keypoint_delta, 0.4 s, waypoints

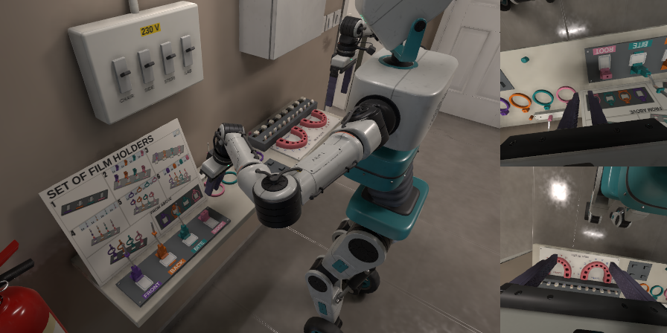R 347 573 1148, 0 100 0, -59 0 -81, 128. L -113 715 766, -27 94 20, -60 0 -80, 22. Base. Camera 795, 1 63 78, 100 -2 0

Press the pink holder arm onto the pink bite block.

R500500500500500501500500500 L491524676534511474534511474 B500500500
